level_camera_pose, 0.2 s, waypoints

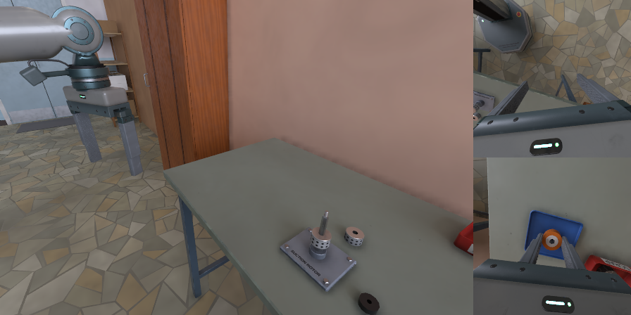R 697 437 152, 0 100 0, -65 0 76, 48. L -280 234 440, 0 100 0, -90 0 44, 128. Camera 1329, 0 45 89, 100 0 0
R674609288500600500435500576048 L430559360500600500410500544128

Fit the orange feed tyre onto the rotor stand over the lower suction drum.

R647592300500600500435500576038
